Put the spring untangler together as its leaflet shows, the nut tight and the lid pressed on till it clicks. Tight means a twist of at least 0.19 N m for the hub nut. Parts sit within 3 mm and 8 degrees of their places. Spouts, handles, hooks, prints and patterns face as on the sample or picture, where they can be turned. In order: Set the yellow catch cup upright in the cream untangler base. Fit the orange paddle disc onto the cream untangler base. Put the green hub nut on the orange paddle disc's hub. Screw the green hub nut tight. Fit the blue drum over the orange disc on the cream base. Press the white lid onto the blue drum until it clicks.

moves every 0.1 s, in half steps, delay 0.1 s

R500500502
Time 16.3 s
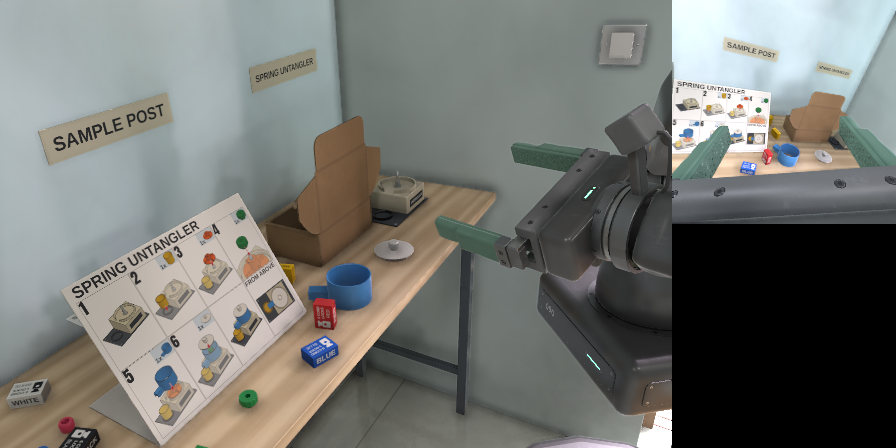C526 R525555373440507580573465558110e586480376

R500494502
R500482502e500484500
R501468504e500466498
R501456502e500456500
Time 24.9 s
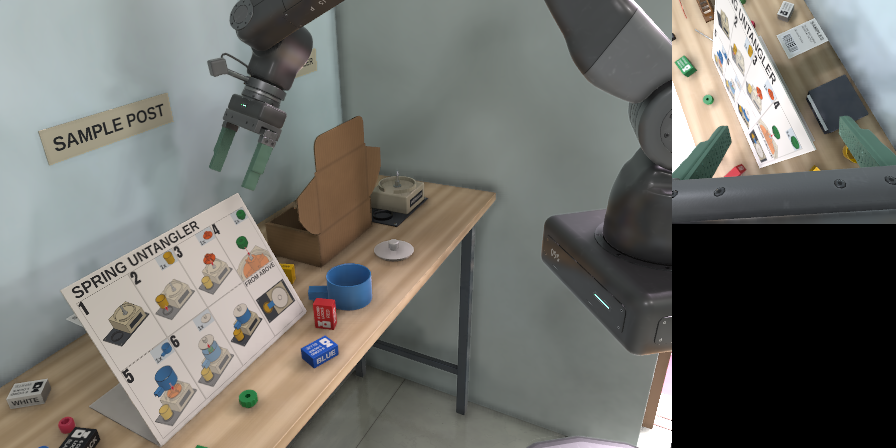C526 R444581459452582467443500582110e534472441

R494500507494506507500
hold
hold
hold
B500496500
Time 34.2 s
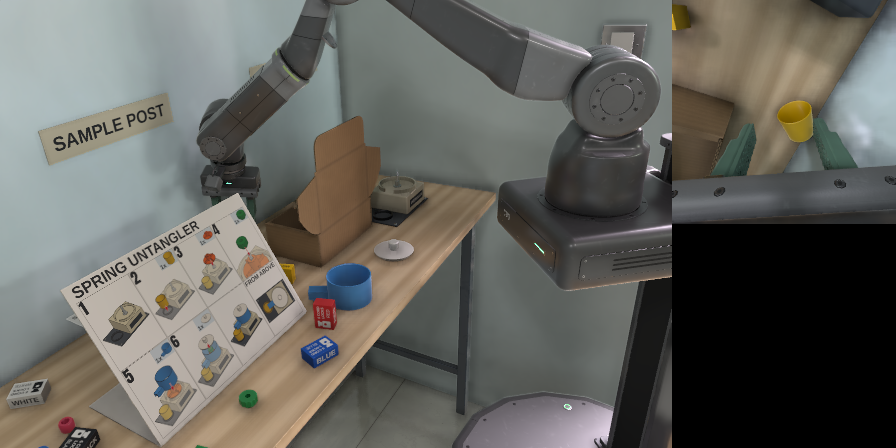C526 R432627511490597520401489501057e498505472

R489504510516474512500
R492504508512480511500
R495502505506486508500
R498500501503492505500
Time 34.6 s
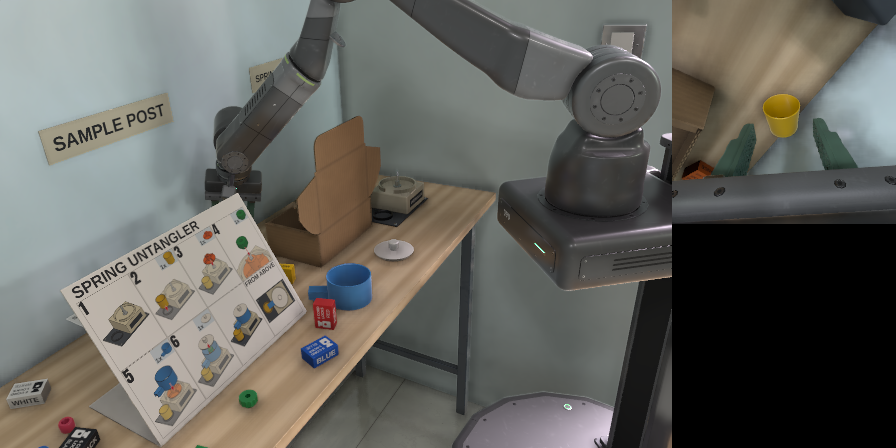C526 R429628513478594527403482483057e498505472

R500498500
hold
hold
R500516500499500504500
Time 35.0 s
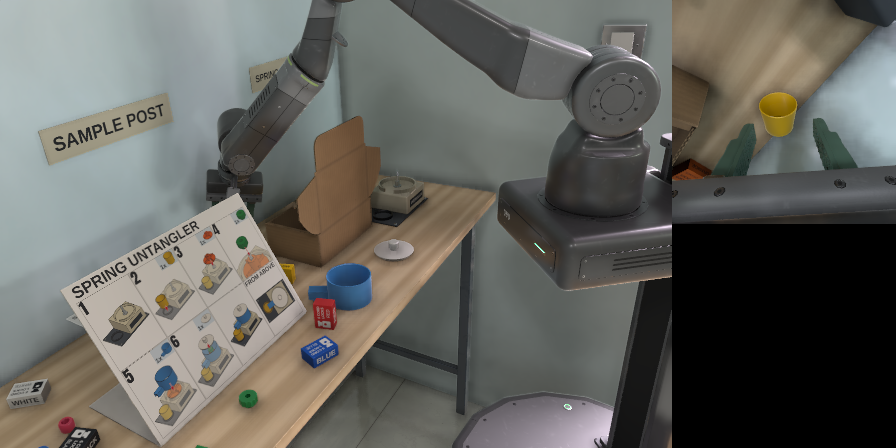C526 R429628513476593527404481480057e498505472

R499532504497498505500
R499534504497498503500
R498526501499500504500
R500526502
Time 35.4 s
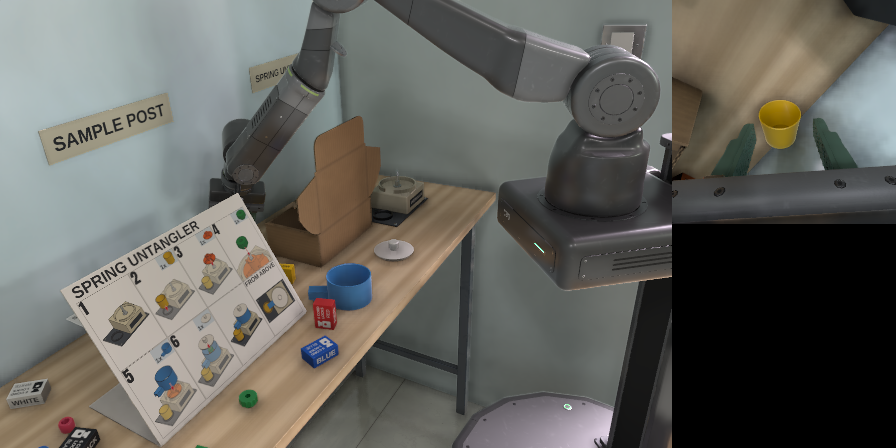C526 R428635514473593526405478480057e496510474

R499524504
R498522501
R498518501
R500510500
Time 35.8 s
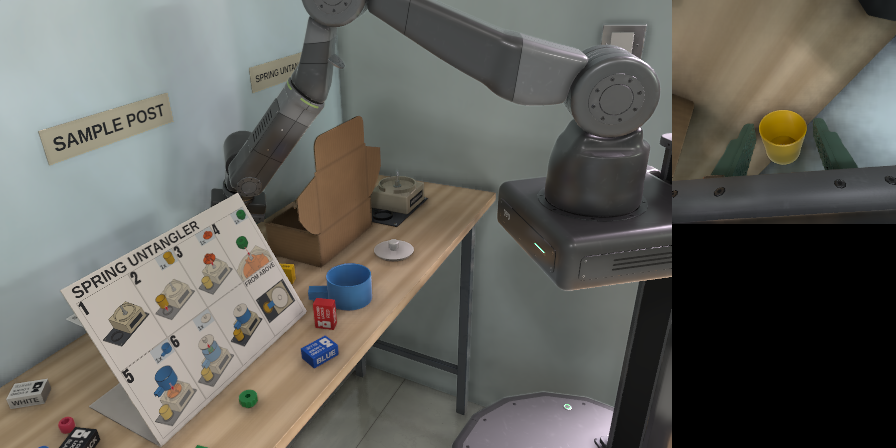C526 R427641515473593526405477480057e494514475

hold
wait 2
R502498499500500500484
hold
hold
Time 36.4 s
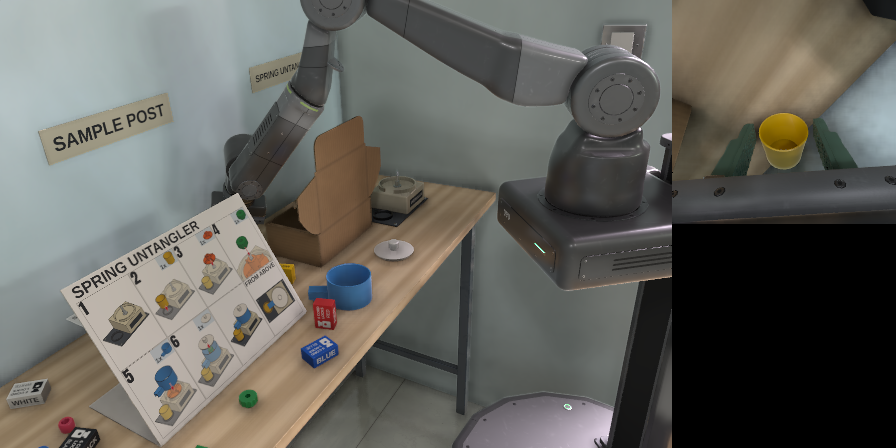C526 R427641515473593526405477480057e494514475

hold
hold
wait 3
R505474497
R508450494
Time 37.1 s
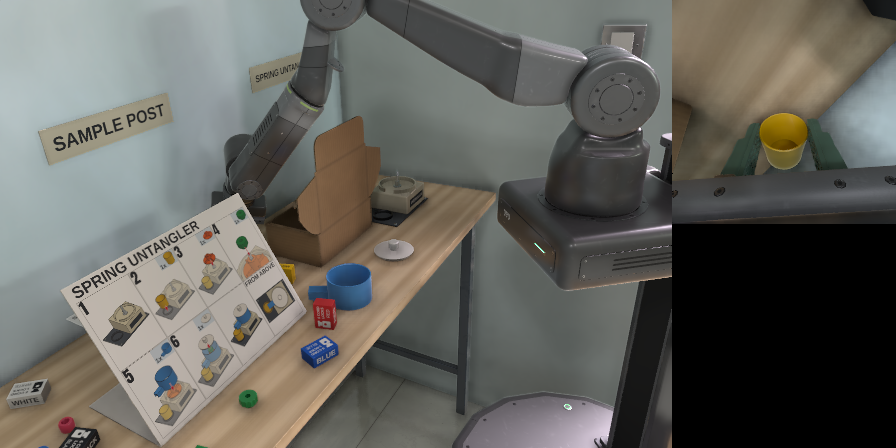C526 R427641515473593525405478480046e495513475

R511438490
R511440490
R517438496497504495500
R529434501494510490500
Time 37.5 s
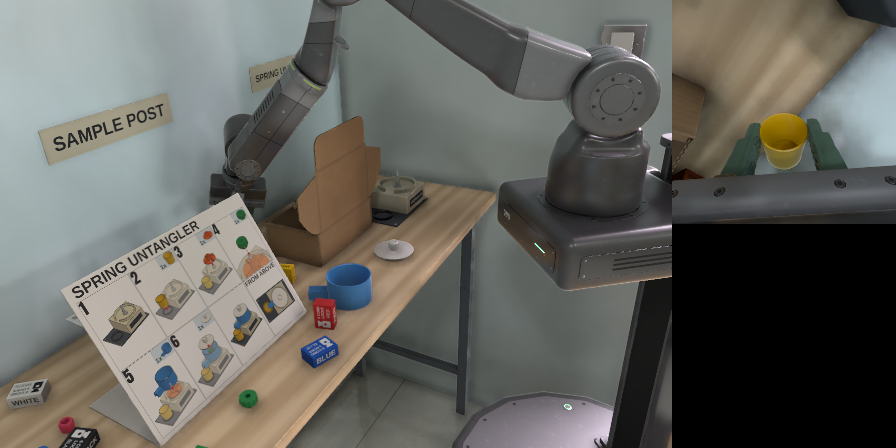C526 R429628514473593525404478480046e500502473

R543426508487518485500
R556420513482522481500
R560416514478524480500
R560414514477526482500
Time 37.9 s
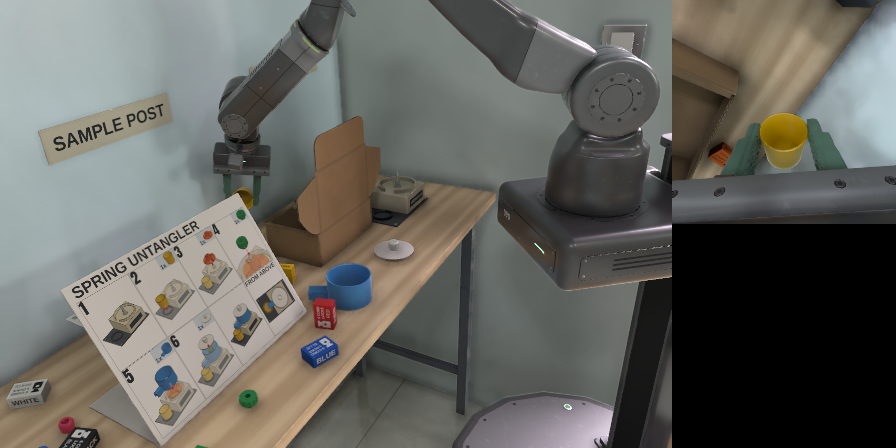C526 R439612516487598518401487496046e508490475

R560412514475526484500
R561412512474524488500
R561412512474524490500
R563414511471524491500
